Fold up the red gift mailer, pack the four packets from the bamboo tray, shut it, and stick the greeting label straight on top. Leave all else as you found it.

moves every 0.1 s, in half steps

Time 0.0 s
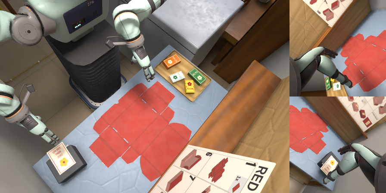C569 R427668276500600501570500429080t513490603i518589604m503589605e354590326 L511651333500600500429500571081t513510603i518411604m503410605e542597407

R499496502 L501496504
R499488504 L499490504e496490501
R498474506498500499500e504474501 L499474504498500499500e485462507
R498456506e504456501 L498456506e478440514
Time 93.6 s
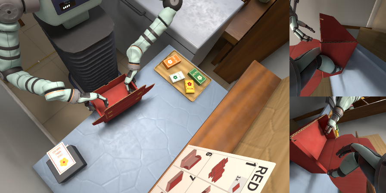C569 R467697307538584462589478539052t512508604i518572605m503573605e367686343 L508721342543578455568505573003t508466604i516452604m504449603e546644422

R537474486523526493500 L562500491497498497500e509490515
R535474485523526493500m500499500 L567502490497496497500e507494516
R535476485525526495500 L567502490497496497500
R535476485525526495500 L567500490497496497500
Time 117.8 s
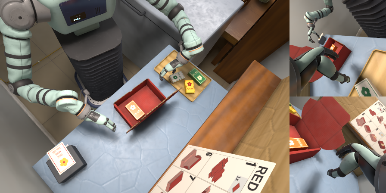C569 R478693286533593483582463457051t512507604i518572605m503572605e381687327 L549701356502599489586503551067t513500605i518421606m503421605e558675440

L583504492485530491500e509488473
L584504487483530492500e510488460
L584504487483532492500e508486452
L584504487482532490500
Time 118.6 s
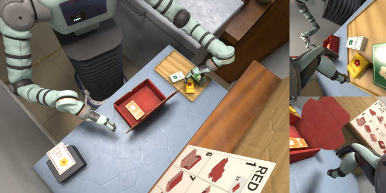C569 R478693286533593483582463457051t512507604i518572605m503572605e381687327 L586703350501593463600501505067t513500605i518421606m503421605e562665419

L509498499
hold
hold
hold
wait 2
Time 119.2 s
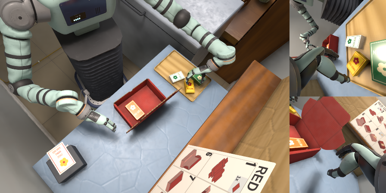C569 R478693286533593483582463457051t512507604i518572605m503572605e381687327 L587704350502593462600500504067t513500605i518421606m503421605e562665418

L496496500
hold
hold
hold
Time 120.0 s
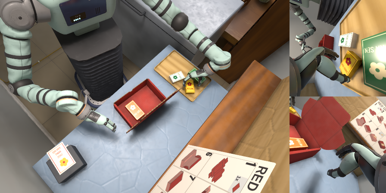C569 R478693286533593483582463457051t512507604i518572605m503572605e381687327 L586715350499593462600500500067t513500605i518421606m503421605e560667415

L497542502
L497534502
L497518502
hold
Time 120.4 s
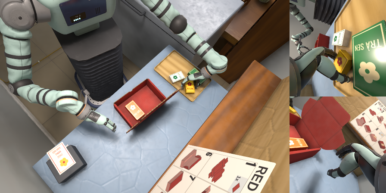C569 R478693286533593483582463457051t512507604i518572605m503572605e381687327 L586721350499593463600500498067t513500605i518421606m503421605e558668412

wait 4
L498494501
hold
hold
hold
Lt500495500i500504500m500505500
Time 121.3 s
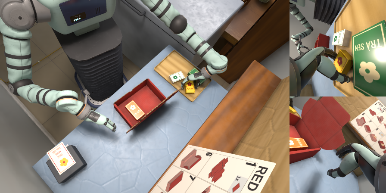C569 R478693286533593483582463457051t512507604i518572605m503572605e380687327 L586721350500593463600500499067t513500605i518421606m503421605e558668412

hold
Lm500505500
Lt500495500i500504500m500505500
Lm500505500
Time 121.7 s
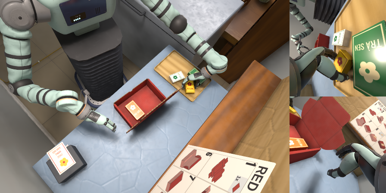C569 R478693286533593483582463457051t512507604i518572605m503572605e380687327 L586721350500593463600500499055t513494605i518426606m503428605e558668412

Lt500496500i500504500m500505500
Lt500496500i500504500m500505500
Lt500496500i500504500m500505500
Lt500501500i500504500m500501500
Lt500501500i500504500
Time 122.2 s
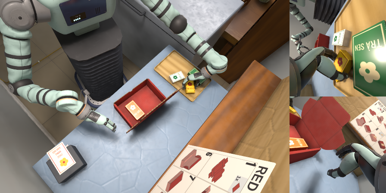C569 R478693286533593483582463457051t512507604i518572605m503572605e381687327 L586721350500593463600500499048t513493605i518431606m503432606e558668412

Lt500497500i500501500m500502500
Lt500490499i500503499m500504499
Lt501485499i500506499m500505499
Lt501485498i500507499
Lt501485498i500509499m500507498
hold
L497480502
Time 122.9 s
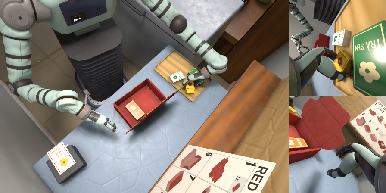C569 R478693286533593483582463457051t512507604i518572605m503572605e380687327 L586721350500593463600500499045t513490604i518432605m503433605e558668412

L497454502m500507499
L490440504498498501500
L479440504
L455450507500498500500
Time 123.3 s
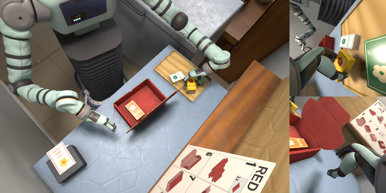C569 R478693286533593483582463457051t512507604i518572605m503572605e380687327 L584710350500593462600500500045t513490604i518432605m503433605e560668418

L425462512500494500500
L405466515499494503500
L400466514499494503500
L400468514499494503500
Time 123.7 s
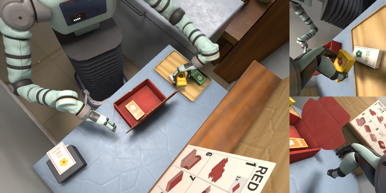C569 R478693286533593483582463457051t512507604i518572605m503572605e380687327 L565703353503593463600499505045t513490604i518432605m503433605e559674432

L399468512499494503500
L405472504499490503500e483524518
L418482486499482503500e478528500
L433490469499476503500e478526483
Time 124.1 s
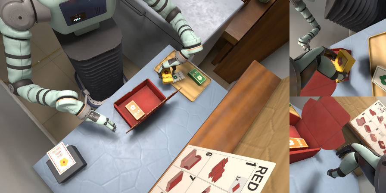C569 R478693286533593483582463457051t512507604i518572605m503572605e381687327 L545698353506593463599499514045t513490604i518432605m503433605e555679437

L444496457499470503500e475528471
L452502447499466503500e470530464
L456504442498464501500e467528459
L458504441497464499500e466526458
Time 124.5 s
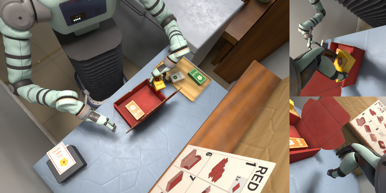C569 R478693286533593483582463457051t512507604i518572605m503572605e381687327 L535699342514593466592500539045t513490604i518432605m503433605e549685430

L459506443500464500500t499485498e464524454
L460504445500464500500
L464504447497466499500
L473502461497476499500
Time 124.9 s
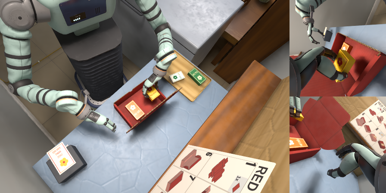C569 R478693286533593483582463457051t512507604i518572605m503572605e381687327 L527700329523593471579500562045t512490604i518432605m503433605e541689420

hold
L497498499
L501498502499498498500
hold
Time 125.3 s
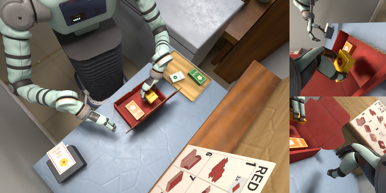C569 R478693286533593483582463457051t512507604i518572605m503572605e381687327 L525701327525593472575500566045t512490604i518432605m503433605e540690418

hold
L499516503
L498538504
L498554504
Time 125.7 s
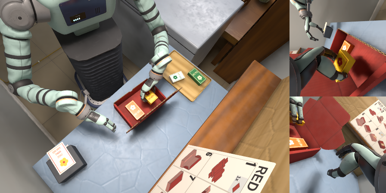C569 R478693286533593483582463457051t512507604i518572605m503572605e381687327 L525705327525593472575500566045t512490604i518432605m503433605e538692420

L498560501e471522514
L498556501t501485498e473520510
L498546501e481514507
L499532503e487508506
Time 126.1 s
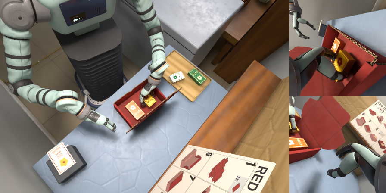C569 R478693286533593483582463457051t512507604i518572605m503572605e381687327 L525718327525593472575500566045t512490604i518432605m503433605e533696423

L499520503
L499508503
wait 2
L498496501
hold
Lt501493500i500504500m500503500
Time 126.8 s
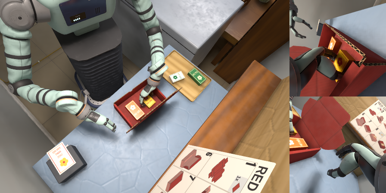C569 R478693286533593483582463457051t512507604i518572605m503572605e381687327 L525721327525593472575500566045t512490604i518432605m503433605e532696424

Lt500501500i500501500m500501500
Li500499500m500499500
Lt500501500i500498500m500498500
Lt500501500i500497500m500497500
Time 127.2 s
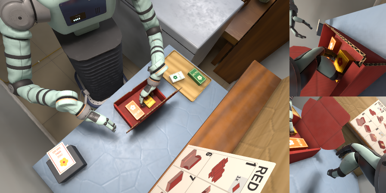C569 R478693286533593483582463457051t512507604i518572605m503572605e381687327 L525721327525593472575500566049t513493604i518431605m503431606e532696424

Lt500502500i500497500m500497500
Lt500507500i500492500m500491500
Lt500510500i500489500m500488500
hold
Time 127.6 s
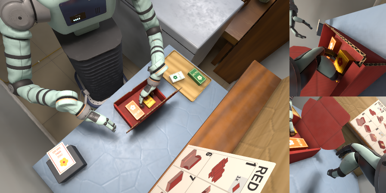C569 R478693286533593483582463457051t512507604i518572605m503572605e381687327 L525721327525593472575500566067t513500605i518421605m503421606e532696424

Lm500495499
hold
hold
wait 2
L499480503
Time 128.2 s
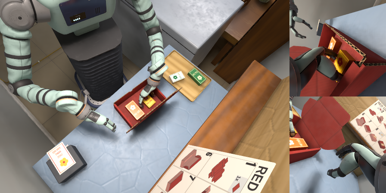C569 R478693286533593483582463457051t512507604i518572605m503572605e381687327 L525721327525593472575500566073t513503604i518418605m503418605e532696424

L499448503
L500426500
L501418502
L512430507501500502500e527478483
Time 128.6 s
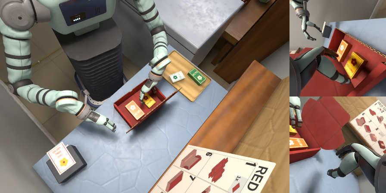C569 R478693286533593483582463457051t512507604i518572605m503572605e381687327 L525705327525593471575500566073t513503604i518418605m503418605e537692420

L530456517
L553478531504500502500
L577490543505500504500
L589496550505500504500e532482543
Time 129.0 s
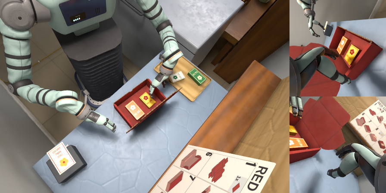C569 R478693286533593483582463457051t512507604i518572605m503572605e381687327 L539701335523594474575500566073t513503604i518418605m503418605e545688425

L593500552505498504500e529482541
L592498551505498504500e529478538
L592498551505498504500e529476534
L592498551505498504500e527474531
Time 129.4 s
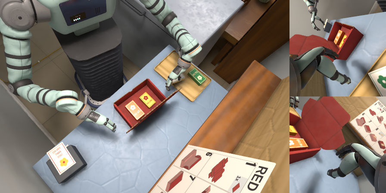C569 R478693286533593483582463457051t512507604i518572605m503572605e381687327 L560702346519595477575501567073t513503604i518418605m503418605e551683434

L592498551505498504500e525474524
L592498551505498504500e523472518
L590498552507498503500e525470513
L589496550506498501500e525470506
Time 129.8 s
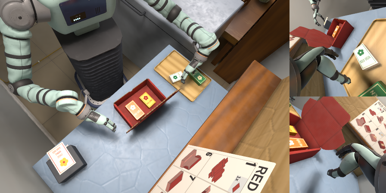C569 R478693286533593483582463457051t512507604i518572605m503572605e381687327 L580702357516597481574501567073t513503604i518418605m503418605e556677439

L591498549506498501500
L584498546505498504500
L571496540504498502500
L549496528
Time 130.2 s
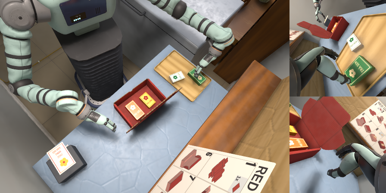C569 R478693286533593483582463457051t512507604i518572605m503572605e381687327 L598702366514598484573501568073t513503604i518418605m503418605e561670439

L520496513502500499500
hold
hold
hold
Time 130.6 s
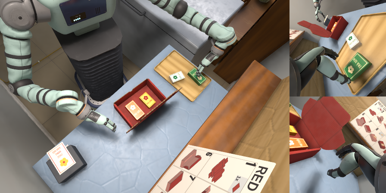C569 R478693286533593483582463457051t512507604i518572605m503572605e381687327 L600702367514598484573501568073t513503604i518418605m503418605e562669439

hold
hold
L497498499
hold
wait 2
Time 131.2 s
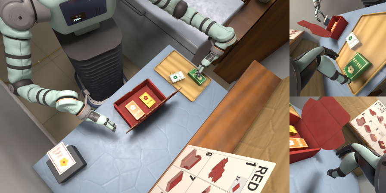C569 R478693286533593483582463457051t512507604i518572605m503572605e381687327 L599702367514598484573500568073t513503604i518418605m503418605e562669438

L497524502502504499500
L497552502502506499500
L496554500500504500500
L496548500
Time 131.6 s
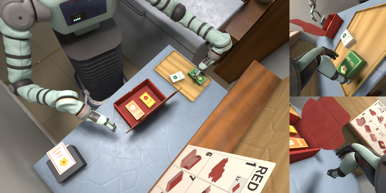C569 R478693286533593483582463457051t512507604i518572605m503572605e381687327 L599713367513598484575500566073t513503604i518418605m503418605e560672436

L497540502
L498534501
L498518501
hold
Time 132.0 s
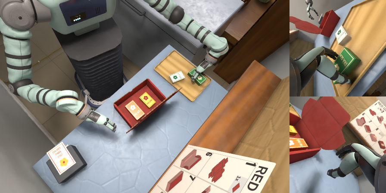C569 R478693286533593483582463457051t512507604i518572605m503572605e381687327 L599720367513598485575500566073t513503604i518418605m503418605e558675435

hold
L498496501
hold
Lt500494500i500505500m500505500
hold
Li500505500m500505500
Lt500495500i500505500m500505500
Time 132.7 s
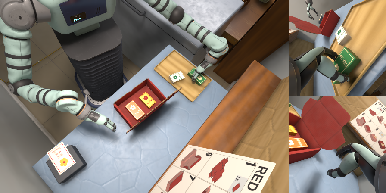C569 R478693286533593483582463457051t512507604i518572605m503572605e381687327 L599720367513598485575500566063t513498604i518423605m503422605e558675435

Lt500495500i500505500m500505500
Lt500495500i500505500m500505500
Lt500495500i500505500m500505500
Lt500495500i500505500m500505500
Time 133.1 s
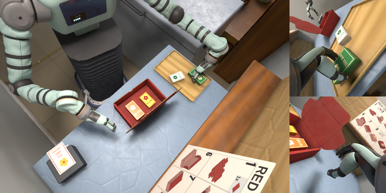C569 R478693286533593483582463457051t512507604i518572605m503572605e381687327 L599720367513598485575500566052t513494604i518429605m503429605e558675435

Lt500498500i500501500m500501500
Lt500492500i500504500m500501500
Lt500486500i500507500m500503500
Lt501485499i500509500
Lt501485498i500510499m500505499
Lm500506499
L496482500
L497456502t501486499
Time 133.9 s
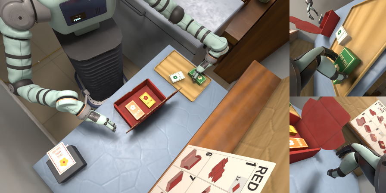C569 R478693286533593483582463457051t512507604i518572605m503572605e381687327 L599718367514598485575500566050t513492604i518430605m503429605e559674435

L493442500
L483446496
L460458490
L432470479e487518513
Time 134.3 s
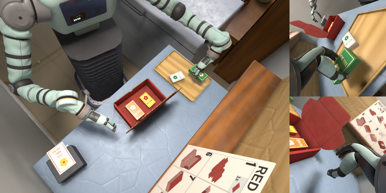C569 R478693286533593483582463457051t512507604i518572605m503572605e381687327 L595708366514598485575500566050t513492604i518430605m503429605e560672439

L415478474
L408482471
L405482470
L404480469
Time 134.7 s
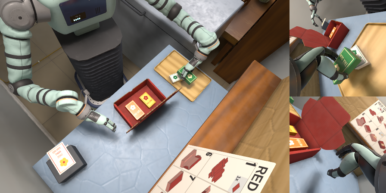C569 R478693286533593483582463457051t512507604i518572605m503572605e381687327 L576704360514598485575499566050t513492604i518430605m503429605e557677442

L404482469e486518490
L402482470e485520484
L406482465498502501500e487516475
L411486457e487514461
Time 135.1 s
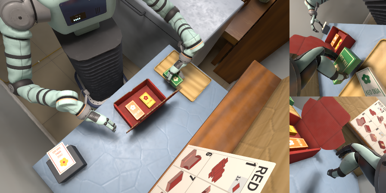C569 R478693286533593483582463457051t512507604i518572605m503572605e381687327 L555701352514598485575499566050t513492604i518430605m503429605e554680439

L415490448e486514448
L419492440e484514437
L424494437e480512432
L427496433e475510428
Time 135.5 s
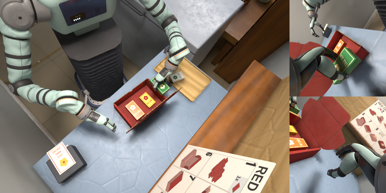C569 R478693286533593483582463457051t512507604i518572605m503572605e381687327 L537700339514598485575499566050t513492604i518430605m503429605e550683426

L427496433e470508427
L425496434e465506427
L426496436e464502428
L428496435e459498429
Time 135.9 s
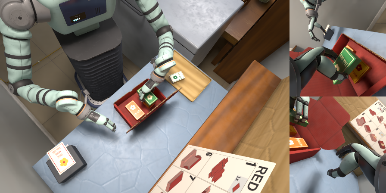C569 R478693286533593483582463457051t512507604i518572605m503572605e381687327 L521700324514598485576499565050t513492604i518430605m503429605e543684410

L432496439e459496436
L443496448e463494445
L461496465
L483496487
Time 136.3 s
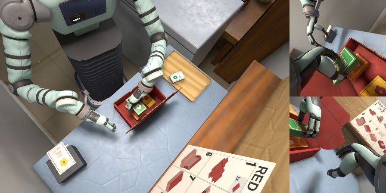C569 R478693286533593483582463457051t512507604i518572605m503572605e381687327 L508700313514598485576499565050t513492604i518430605m503429605e535683399

hold
L502498503
hold
L500508500
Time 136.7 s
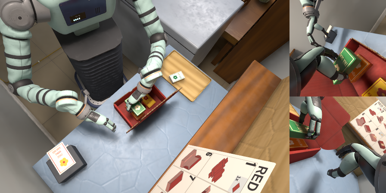C569 R478693286533593483582463457051t512507604i518572605m503572605e381687327 L508700312514598484576500565050t513492604i518430605m503429605e535683398

L500528500
L498542501
L499544503
L501538502
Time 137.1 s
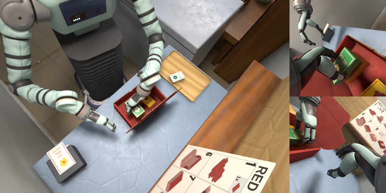C569 R478693286533593483582463457051t512507604i518572605m503572605e380687327 L508708312514598484576500565050t513492604i518430605m503429605e533686401

L501528502
L499516503
L499504503
L499498503
